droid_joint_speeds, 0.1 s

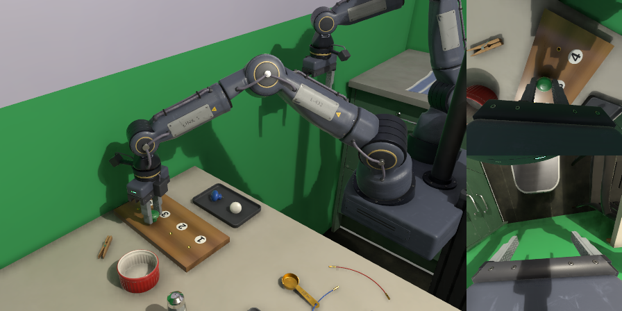R joints -53 33 -11 91 -9 71 47, 373 58 204, 0 0 -100, 0 100 0, 110. L joints 29 51 -50 54 28 70 135, 412 661 38, 0 0 -100, 35 -94 0, 31. Torso joints 542. Camera -351 1087 727, 63 -58 -52, -68 -73 -1

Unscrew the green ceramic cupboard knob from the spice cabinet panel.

[0.00, 0.00, 0.00, 0.00, 0.00, 0.00, 0.00, 0.00, 0.01, 0.02, -0.02, -0.04, 0.03, 0.05, 0.24, 0.63, 0.000]
